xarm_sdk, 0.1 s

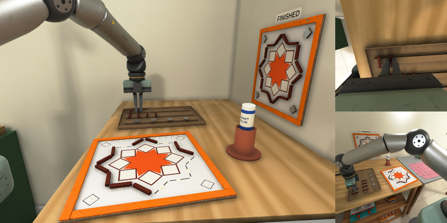R 407 554 804, 0 0 -100, 99 10 0, 7. Base. Camera 492 -230 1024, 5 96 -29, 100 -5 -1
arm.set_servo_cartesian([406.7, 553.5, 803.9, -180.0, 0.1, 95.8])
arm.set_gripper_position(55)
base.move(0.0, 0.0, 0.0)

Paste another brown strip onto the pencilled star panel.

arm.set_servo_cartesian([406.7, 553.5, 809.9, -180.0, 0.1, 95.8])
arm.set_gripper_position(47)
base.move(0.0, -0.2, 0.0)
